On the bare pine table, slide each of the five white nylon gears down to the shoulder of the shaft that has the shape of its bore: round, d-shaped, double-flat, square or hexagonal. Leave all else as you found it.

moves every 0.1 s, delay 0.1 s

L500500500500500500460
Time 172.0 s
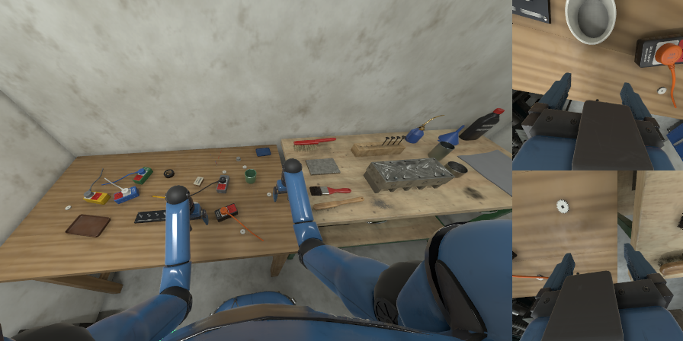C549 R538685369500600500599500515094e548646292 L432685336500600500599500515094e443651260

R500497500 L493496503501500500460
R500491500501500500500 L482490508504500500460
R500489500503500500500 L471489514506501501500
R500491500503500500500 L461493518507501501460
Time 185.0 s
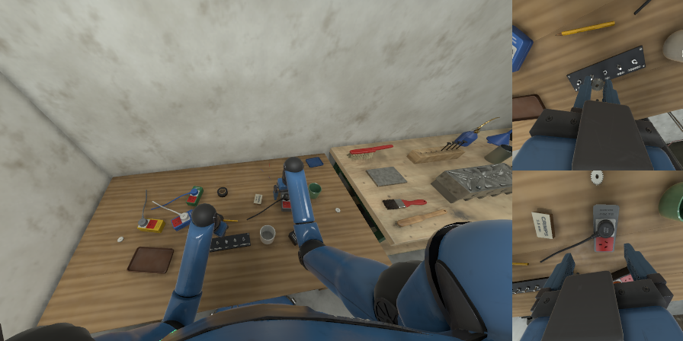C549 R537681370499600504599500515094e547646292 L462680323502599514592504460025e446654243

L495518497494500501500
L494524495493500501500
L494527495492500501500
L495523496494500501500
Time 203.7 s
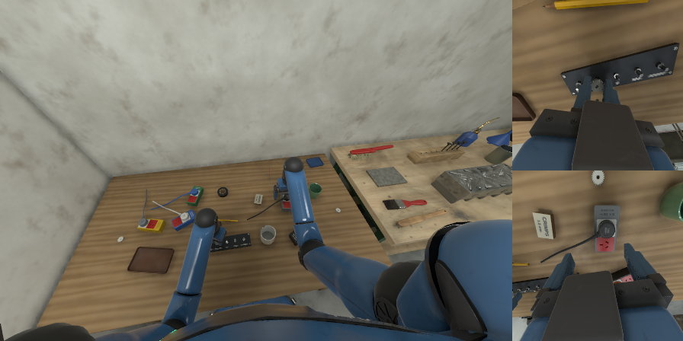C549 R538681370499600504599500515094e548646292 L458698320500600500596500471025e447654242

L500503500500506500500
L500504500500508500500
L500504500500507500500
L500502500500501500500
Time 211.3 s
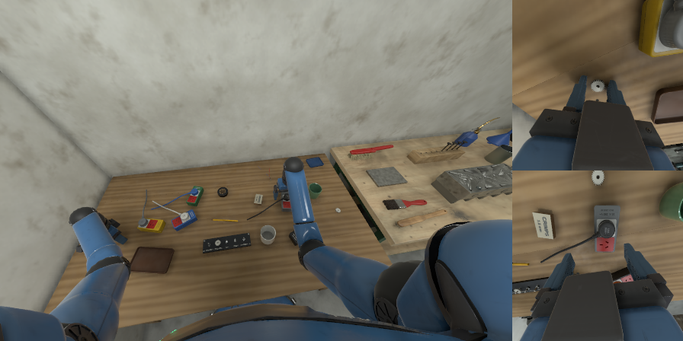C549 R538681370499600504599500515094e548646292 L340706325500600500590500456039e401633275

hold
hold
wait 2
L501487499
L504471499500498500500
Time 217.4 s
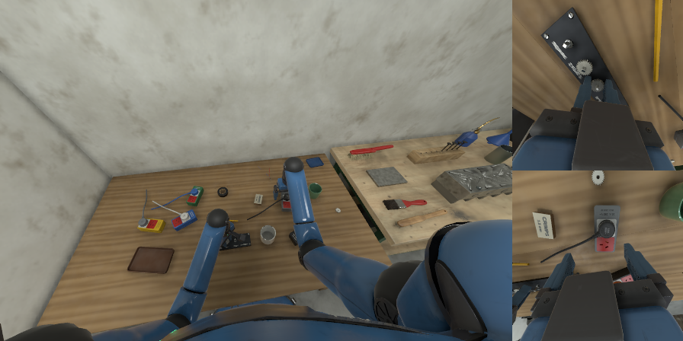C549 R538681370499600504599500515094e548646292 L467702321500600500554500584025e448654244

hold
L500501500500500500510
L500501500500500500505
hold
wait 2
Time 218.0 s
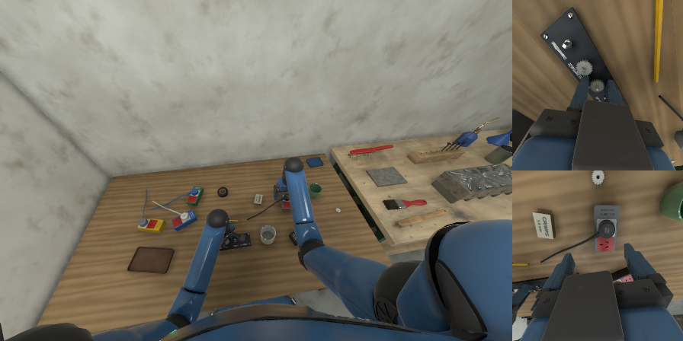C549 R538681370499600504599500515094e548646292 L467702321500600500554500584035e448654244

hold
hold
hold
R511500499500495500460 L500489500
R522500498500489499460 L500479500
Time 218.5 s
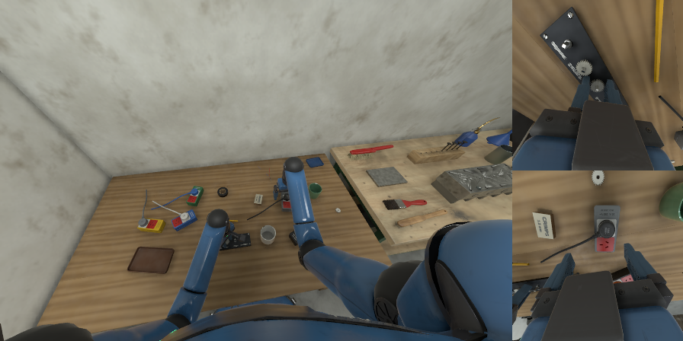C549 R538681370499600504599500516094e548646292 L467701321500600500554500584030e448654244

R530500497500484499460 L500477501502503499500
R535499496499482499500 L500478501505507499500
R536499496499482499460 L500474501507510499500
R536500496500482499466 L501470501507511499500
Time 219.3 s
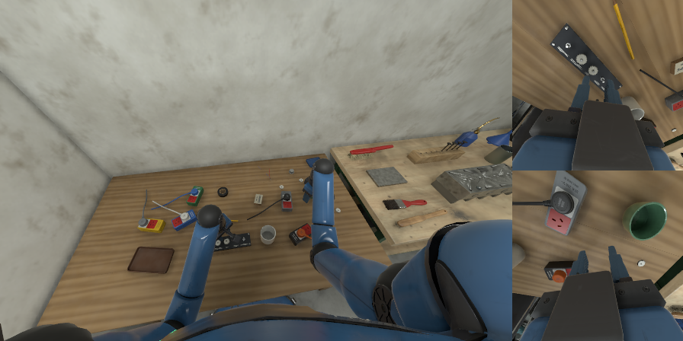C549 R569681367499600503576499564040e557647290 L467681322503599513569488571030e447654243

R536500497499482499500
R536500496499482499500
R535501496499482499500
R535504497499481499500
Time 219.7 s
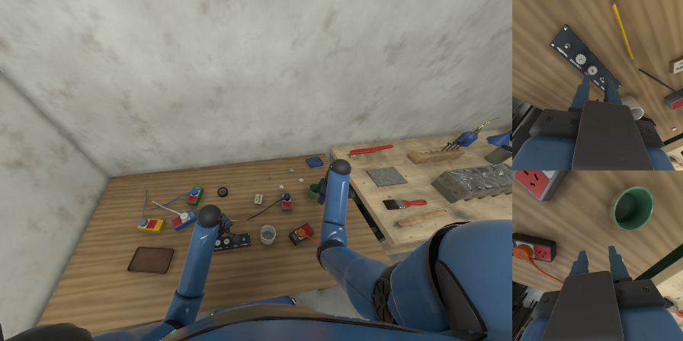C549 R585681365499600501556499583040e563646291 L467681322504599513569488571030e447654243

R534509497500481499500
R532513497500482499500
R529519497500482499500
R524524498500482500500
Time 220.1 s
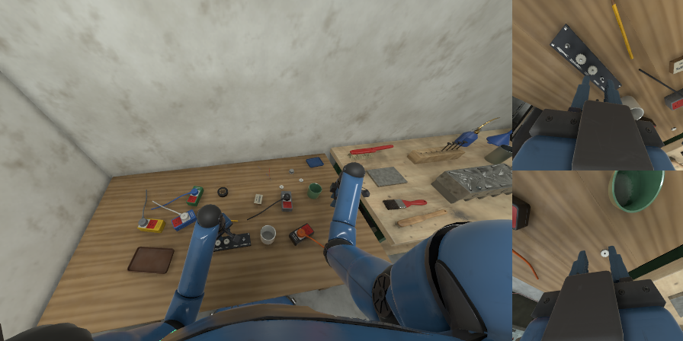C549 R600686364500600501529499596040e568645292 L467681322504599513569488571030e447654243

R515523498499486500500
R508519499500491499500
R504513499
R501507499
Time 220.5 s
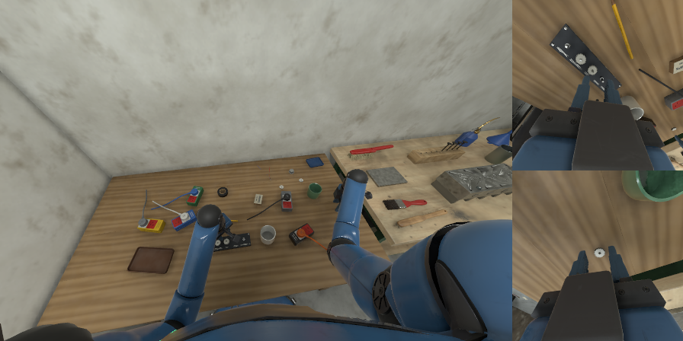C549 R606696363500600500511500599040e571644292 L467681322504599513569488571030e447654243

R500503500500500500500
hold
R500500500
hold
hold
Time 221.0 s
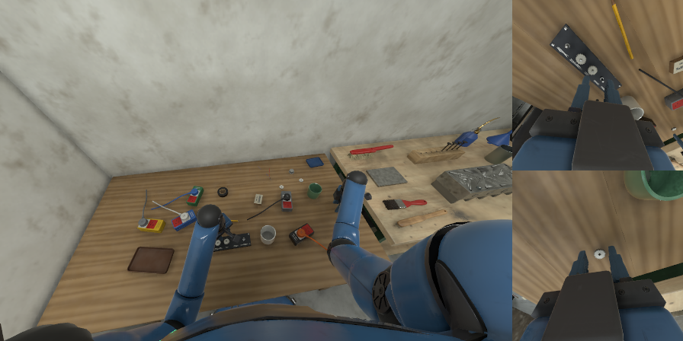C549 R606697363500600500511500599040e571644292 L467681322504599513569488571030e447654243

hold
R504503500500505500500
R508507500500511500500
R508509500500513500500
R507510500500513500500
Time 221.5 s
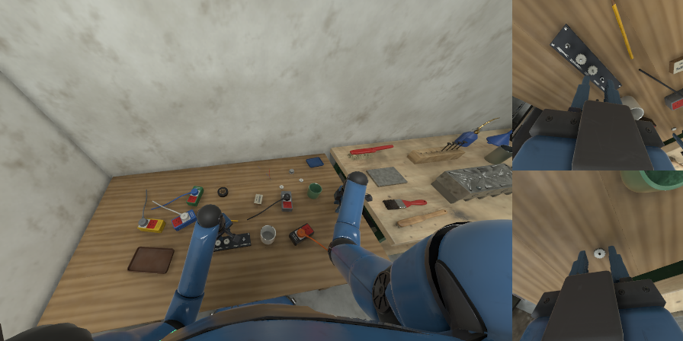C549 R608699363500600500519500598040e572644292 L467681322504599513569488571030e447654243

R506509500500512500500
R504508500500509500500
R502508500500505500500
R500509500
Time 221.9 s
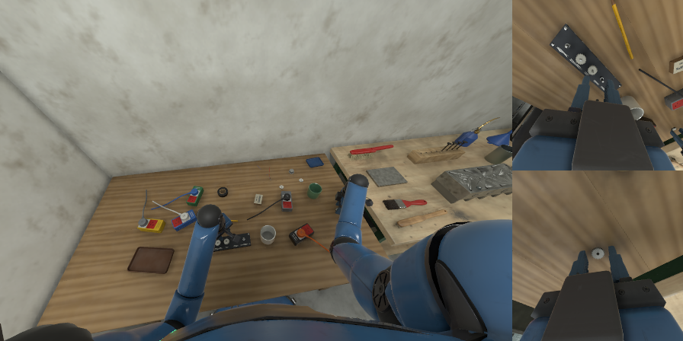C549 R610703363500600500536500593040e573643293 L467681322504599513569488571030e447654243

R500506500500501499500
R500503500
hold
R500501500500500500460
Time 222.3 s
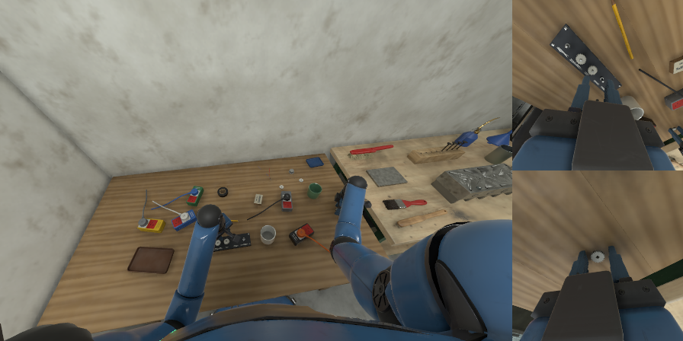C549 R610706364501600500538500592040e573643293 L467681322504599513569488571030e447654243

hold
hold
hold
hold
hold
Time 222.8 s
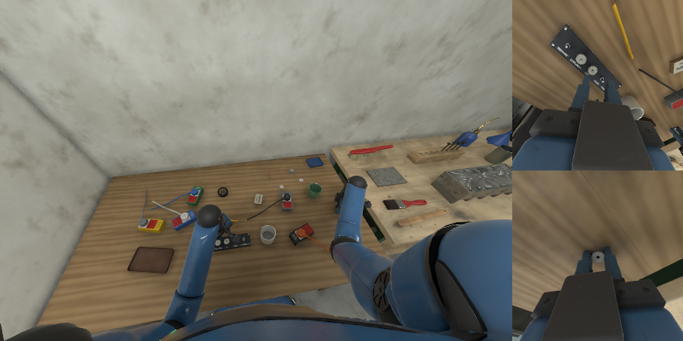C549 R611706364501600500538500592025e573643293 L467681322504599513569488571030e447654243

hold
hold
R499487499
R496471499501500500500
R490461499502500500500
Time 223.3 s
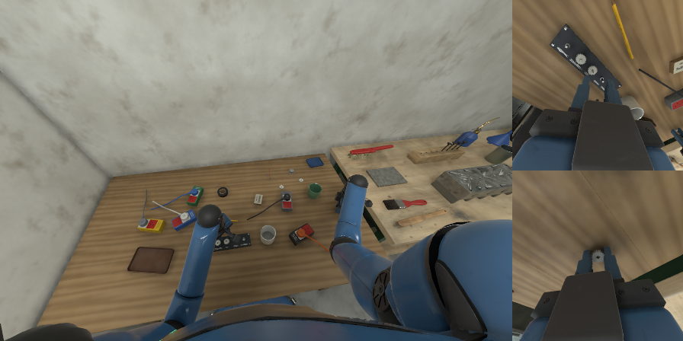C549 R610702363501600500538500592025e573643292 L467681322504599513569488571030e447654243

R483457498502500500500
R472462496502500500500
R462470496503500499500
R456482495503500499500
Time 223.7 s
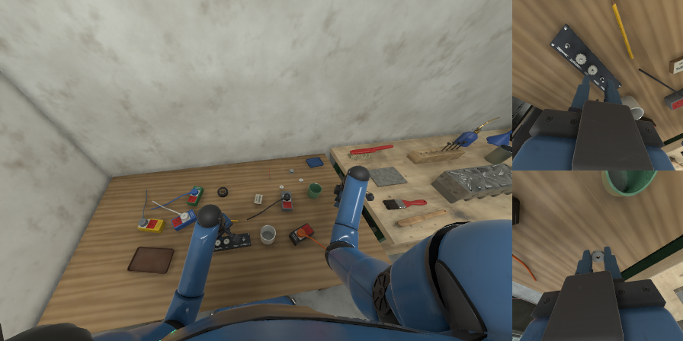C549 R600685362502600504538495592025e569645290 L467681322504599513569488571030e447654243

R455491494502500500500
R463497495
R474499497501500501500
R486500498
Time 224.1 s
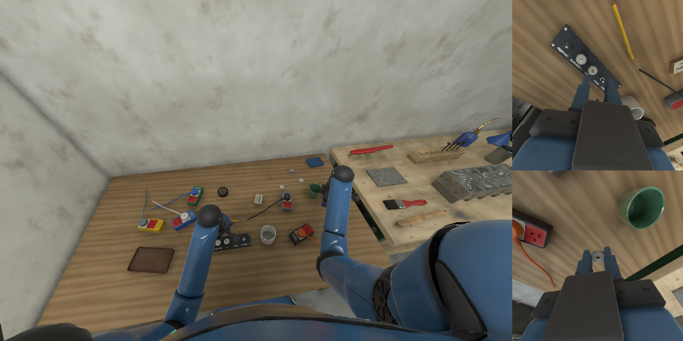C549 R583681360503600507538492592025e562649284 L467681322504599513569488571030e448654243

hold
hold
hold
hold
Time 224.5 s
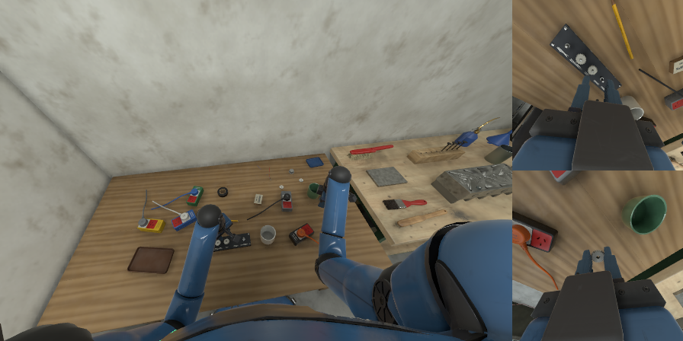C549 R581681360502600508538492592025e560649282 L467681322504599513569488571030e447654243

B499497507
B498493520
B497489534
B496486546
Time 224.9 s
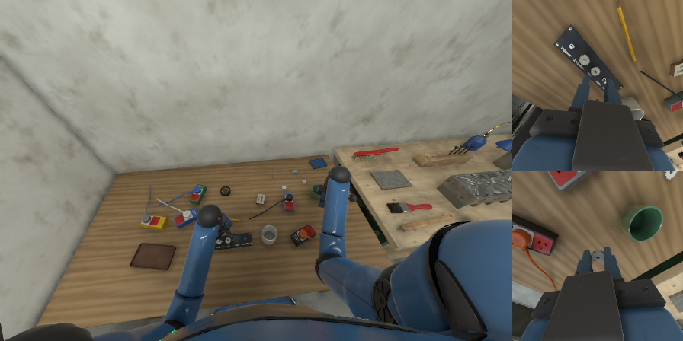C549 R581681360502600508538492592025e561649282 L467681322504599513569488571030e447654244

B495482556
B494479564
B494478569
B494477571
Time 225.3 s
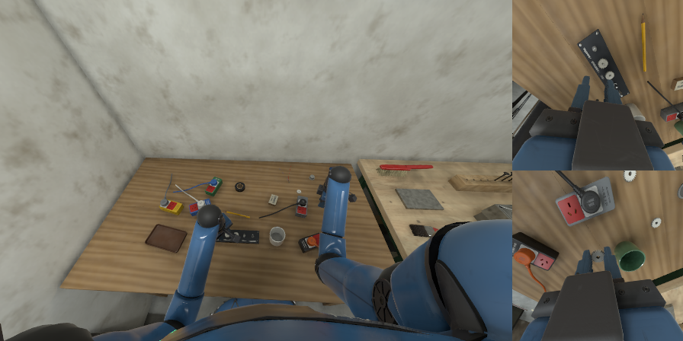C549 R581681360502600508538492592025e561649281 L467681322504599513569488571030e447654245

B494477569
B495479566
B496481560
B496484550
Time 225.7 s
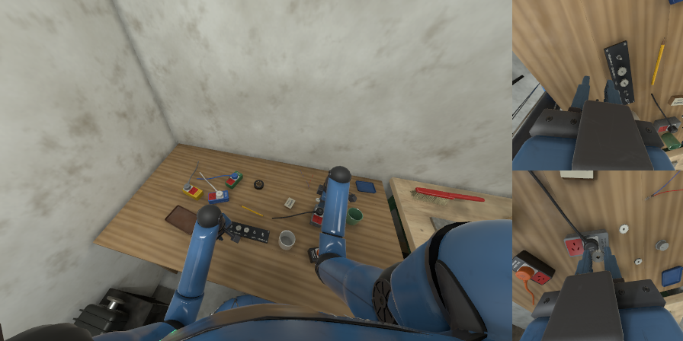C549 R581681360502600508538492592025e560649281 L467681322504599513569488571030e446654245

B496488537
B498493524
B499497511
hold
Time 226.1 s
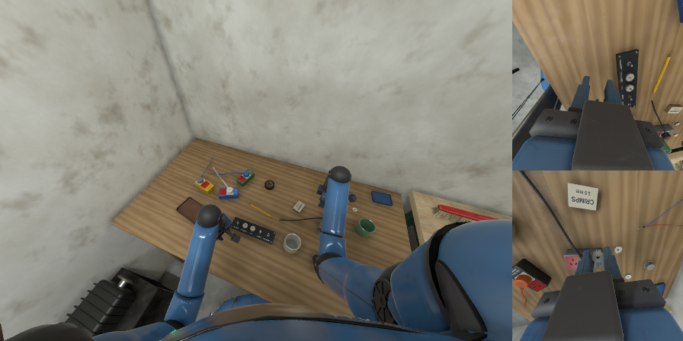C549 R581681360502600508538492592025e560649282 L467681322504599513569488571030e447654243

hold
hold
hold
R485500497500502500500 L489499493
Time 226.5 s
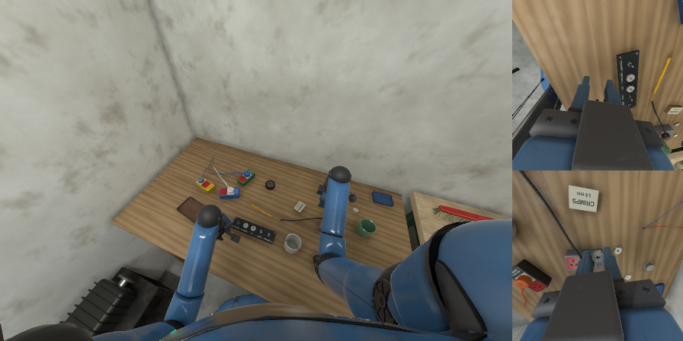C549 R581681360502600508538492592025e561649282 L467681322504599513569488571030e448654243

R468500495500504501500 L476499485500501501500
R456499493500505501500 L465500479500501502500
R449498492500506501500 L459500476499501502500
R447500492500506501500 L457500475499502503500
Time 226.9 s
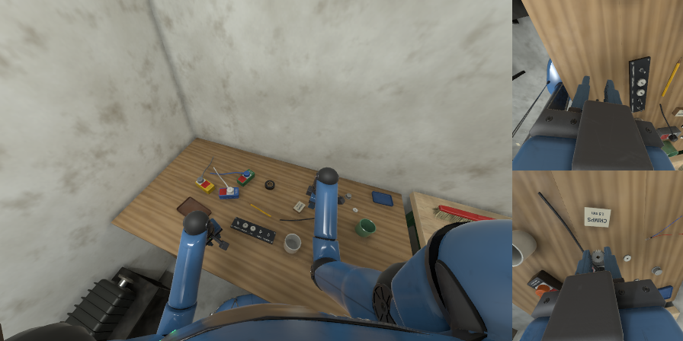C549 R566681358502600508544492589025e556651279 L455681315502599513570489570030e446654236

R448500493501506501500 L458500476499502503500
R448500493501507502500 L459500476499502503500
R448500493500507503500 L461500477499502504500
R448500492500506502500 L469500482
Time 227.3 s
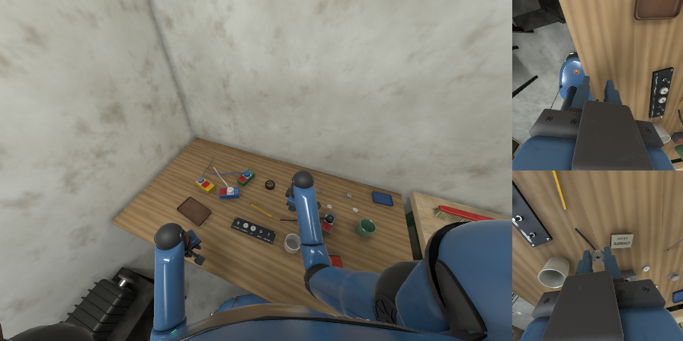C549 R542681354501600509553492584025e551652275 L437681304499599512573492568030e448653225

R447500492499506502500 L478500487500501502500
R447500493499506503500 L488500493
R447500493499506502500
R447500493498507502500
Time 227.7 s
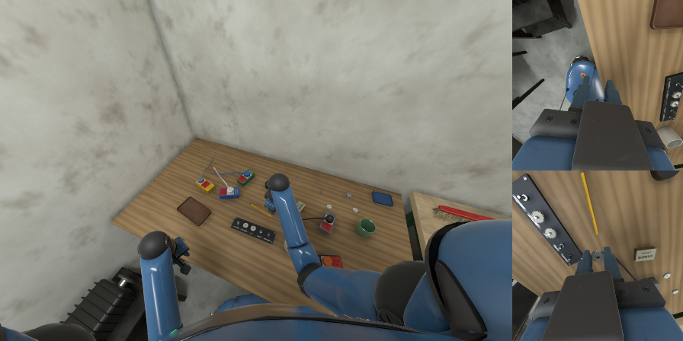C549 R519681351500600508561494579025e546651276 L429681300497599512574494567030e451653222

R447500493497507502500
R448503492496506500500
R449508491496506499500
R453517492497506500500
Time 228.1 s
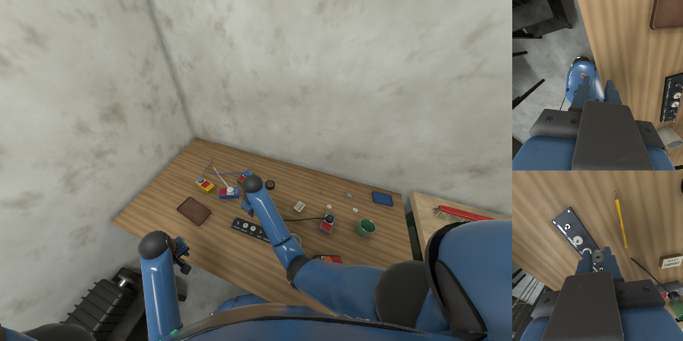C549 R495682347501600503569497572025e537649280 L429681300497599512574494567030e451653221

R459525494498506501500
R473527497499505501500
R486523499499503501500
R494516499
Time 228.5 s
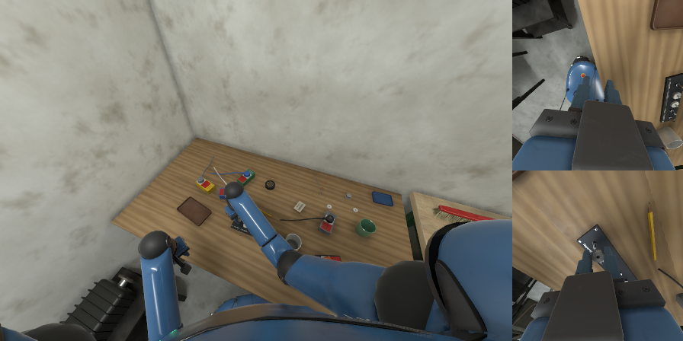C549 R480693345501600500575499567025e530646283 L429681300497599512574494567030e451653221

R498508500
R500504500
R500502500
hold
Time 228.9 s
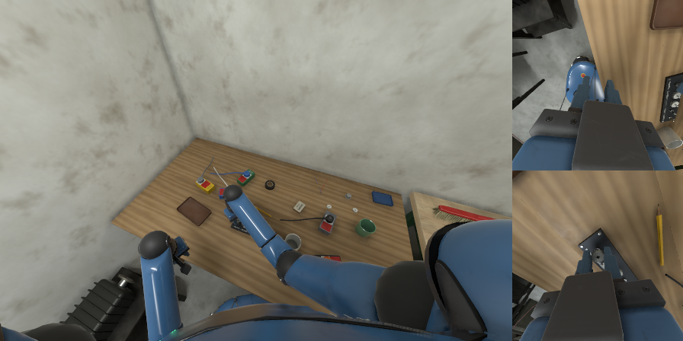C549 R479697344500600500575500566025e529646283 L429681300497599512574494567030e451653222

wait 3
R500500500
hold
hold
R500500499500504500500
R501501499500506500500
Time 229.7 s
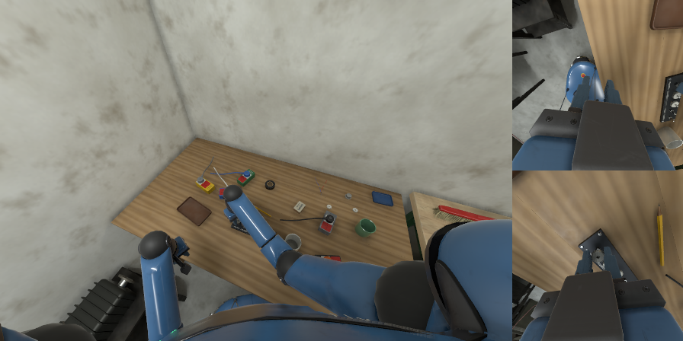C549 R479697345500600500575500566025e529646283 L429681300497599512574494567030e451653222

R501503499500504500500
R500503500500501500500
R500503500500497500500
R500503500501493500500
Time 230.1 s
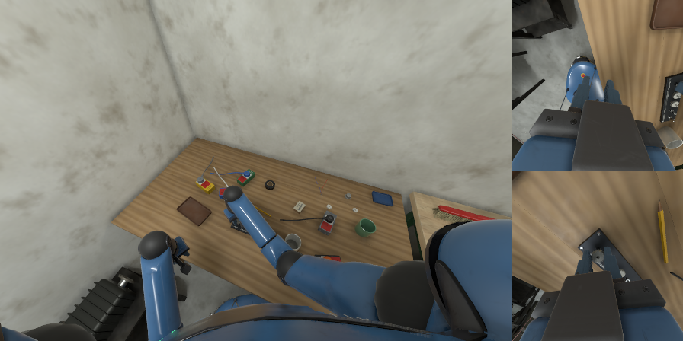C549 R479698344500600500578500562025e529646283 L429681300497599512574494567030e451653222

R500504500500492500500
R500504500500493500500
R500502500500499500500
R500500500500504500500
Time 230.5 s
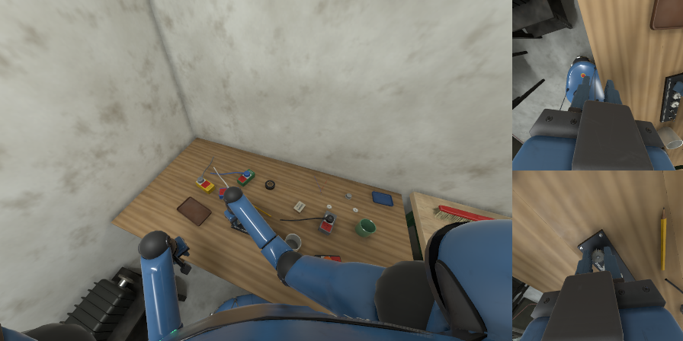C549 R479699344500600500572500570025e530646282 L429681300497599512574494567030e451653221

R500500500500504500500
hold
hold
hold
R500502500
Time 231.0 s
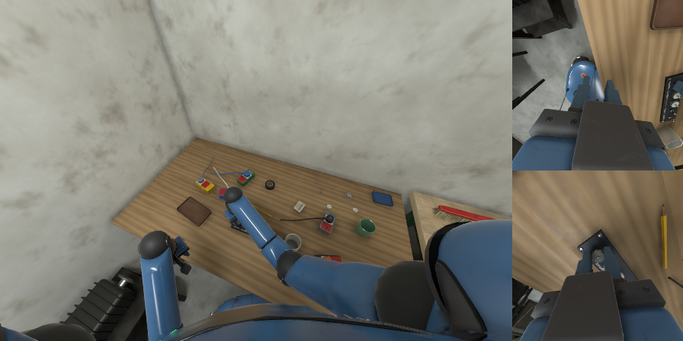C549 R479699344500600500575500566025e529646283 L429681300497599512574494567030e451653221

R500505500
R500506500
R500504500
R500502500
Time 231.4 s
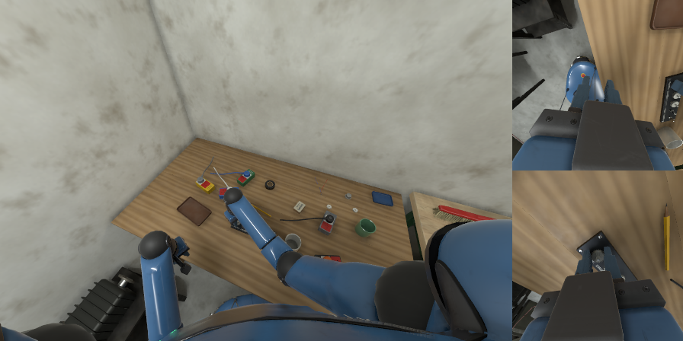C549 R479701344500600500575500566025e529646283 L429681300497599512574494567030e451653222

hold
hold
R500501500500500500510
R500501500500500500505
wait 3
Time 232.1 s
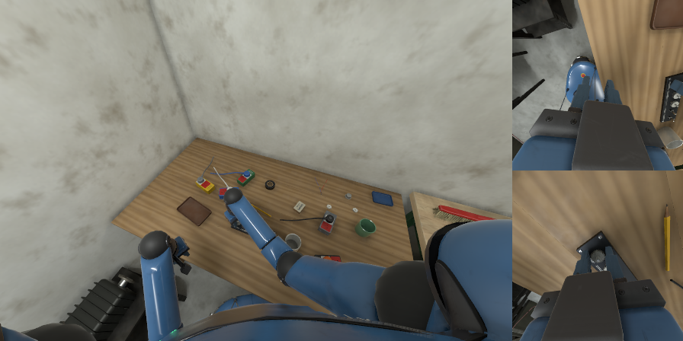C549 R479702344500600500575500566030e529646283 L429681300497599512574494567030e451653222

hold
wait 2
R500490500
R501479500500500500510
R506471501500501500500
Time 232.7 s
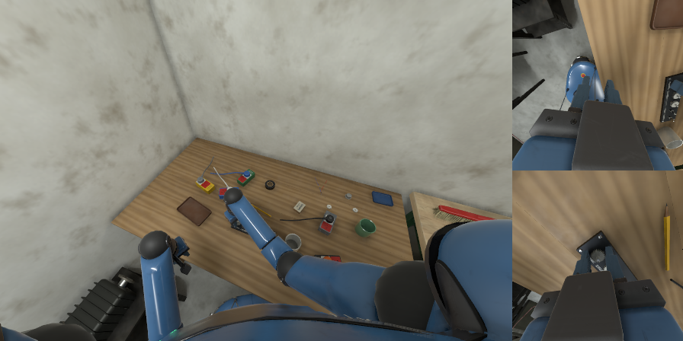C549 R479700344500600500575500566030e529646283 L429681300497599512574494567030e451653222

R513468501500502500500
R526469503500503500500
R539473506501504501500
R547481508503504502500
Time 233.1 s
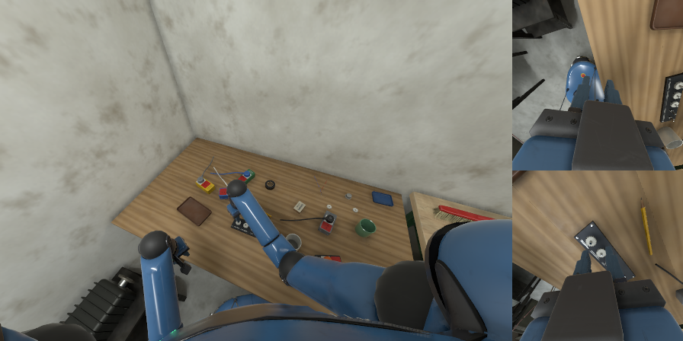C549 R485687345500600501577500564030e532647282 L429681300497599512574494567030e451653222

R551490509504504502500
R553496509504504501500
R553499509503504500500
R553501509501504499500
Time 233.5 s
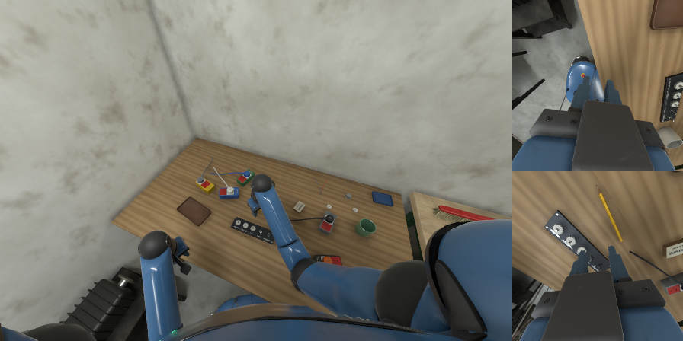C549 R507681349496600506581499559040e541650278 L429681300497599512574494567030e451653222

R553501509501504498500
R553500509501504498500
R553500508500503499500
R554500508500503499500
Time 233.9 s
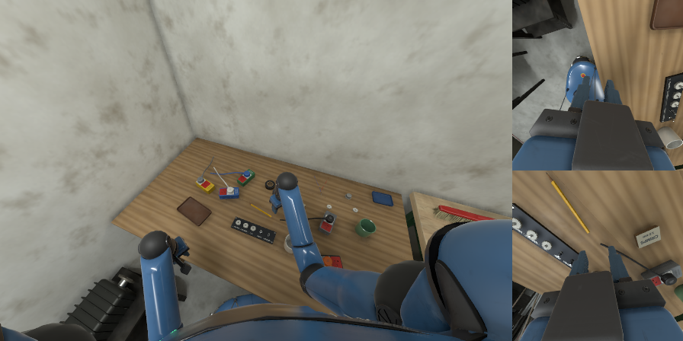C549 R531681353498600508584497554040e548652275 L429681300497599512574494567030e451653221

R554500508500504498500
R553500509500504498500
R553500509499504498500
R554501508498504498500
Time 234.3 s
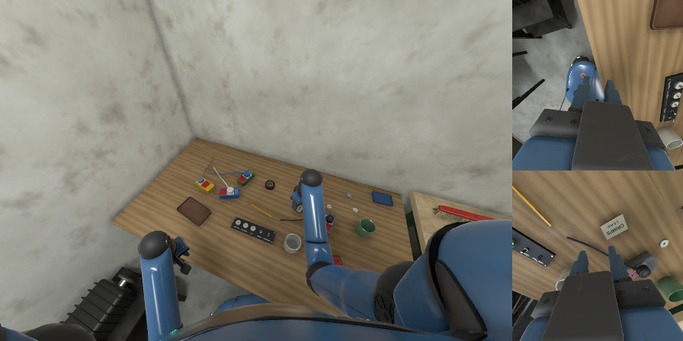C549 R554681356499600508587497550040e553651277 L429681300497599512574494567030e451653222

R554500508498504499500
R553500508498504500500
R553500508497504500500
R553499507497504500500
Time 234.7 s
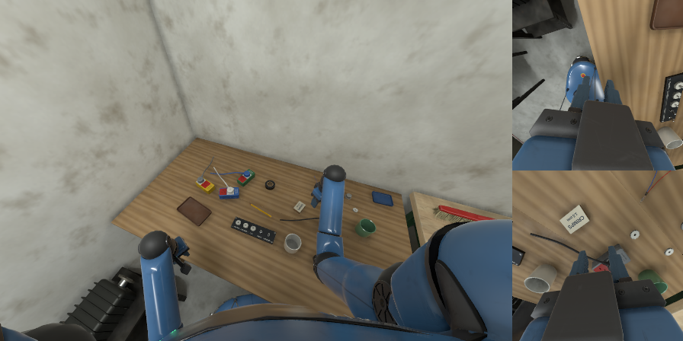C549 R578681360500600504590498544040e560649284 L429681300497599512574494567030e451653221

R553499507497504500500
R553500508498504500500
R553500508499504499500
R552503508500503499500
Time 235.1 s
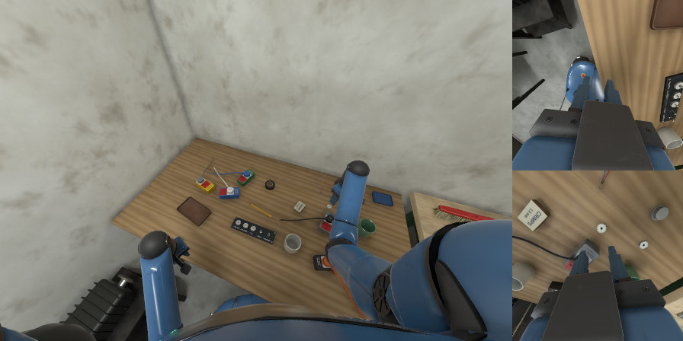C549 R602681363499600500592501539040e571643293 L429681300497599512574494567030e451653221

R551509508501503499500
R547519507501504499500
R539527506500504499500
R526528505500503499500
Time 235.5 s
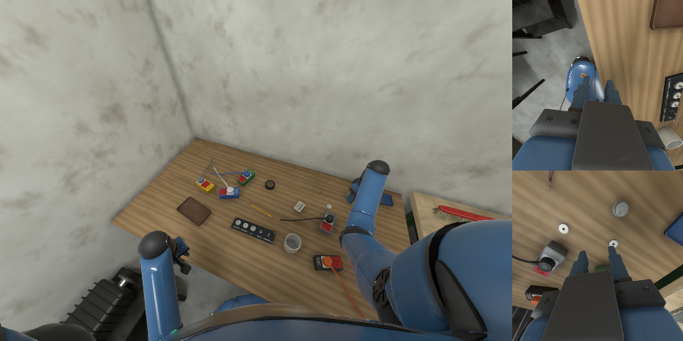C549 R625686366500600500594500534040e582636300 L429681300497599512574494567030e451653222

R513525503
R505516501
R501508501
R500503501
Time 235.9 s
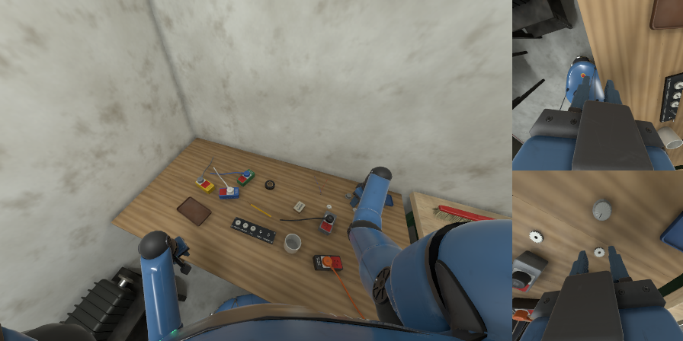C549 R632696367500600500595500531040e586632302 L429681300497599512574494567030e451653221

R500501500
R500501500
hold
hold
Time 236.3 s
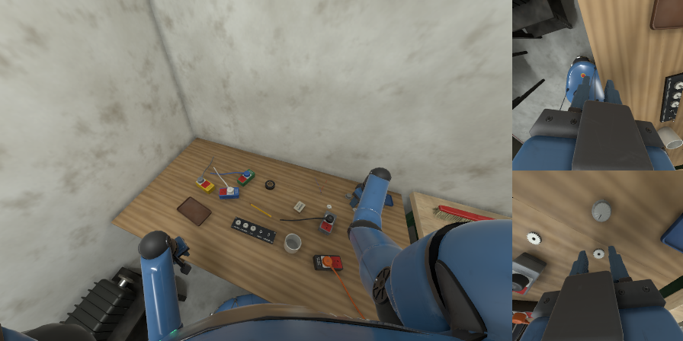C549 R633697368500600500595500531040e587632303 L429681300497599512574494567030e451653222

hold
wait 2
R499499500
hold
hold
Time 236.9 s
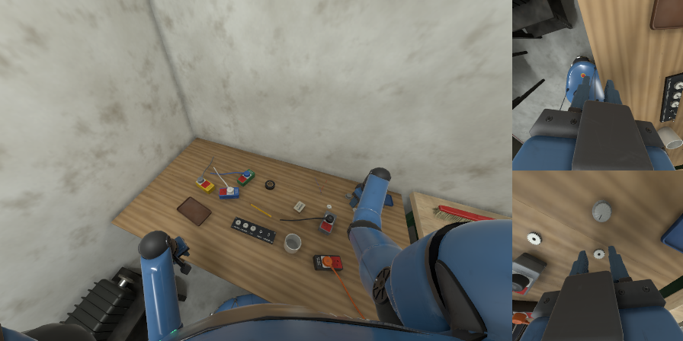C549 R632697368500600500595500531040e587632302 L429681300497599512574494567030e451653222

hold
R501503496500496500500
R503507492500491501500
R503509492500489501500
R502510493500488500500
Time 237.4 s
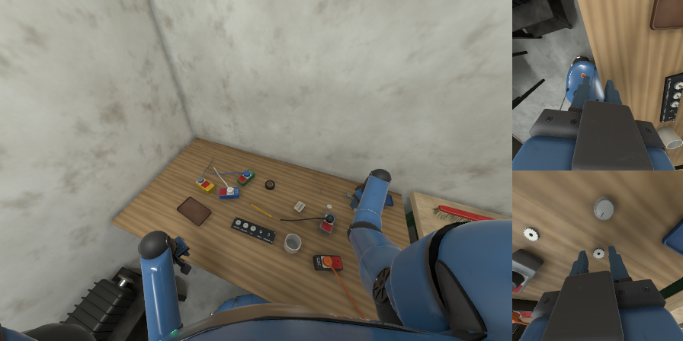C549 R633699366500600500593500538040e587633301 L429681300497599512574494567030e451653221

R501510494500490500500
R501509497500492500500
R501509499
R501508499500498500500
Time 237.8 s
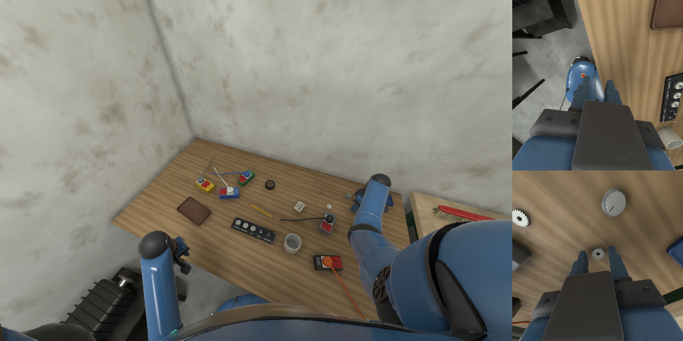C549 R633703364500600500586500552040e587634300 L429681300497599512574494567030e451653222

R500505499
R500502500
hold
R500501500
